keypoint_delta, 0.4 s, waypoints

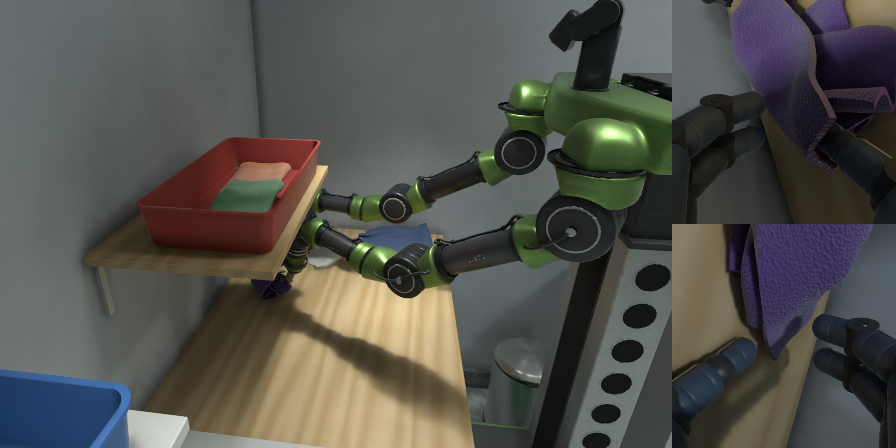R -235 770 1357, -71 63 -32, -57 -78 -27, 35, tips 0 -26 146, 12 26 147, -12 26 147. L -188 715 1184, -55 65 52, 47 76 -45, 23, tips 0 21 145, 12 -20 146, -12 -19 146. Base. Camera 806, 0 43 90, 100 0 0

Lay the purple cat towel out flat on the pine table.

R500500500503504501497497499t500500500i500500500m500500500 L497493494497496502501502497t500500500i500500500m500500500 B500500500
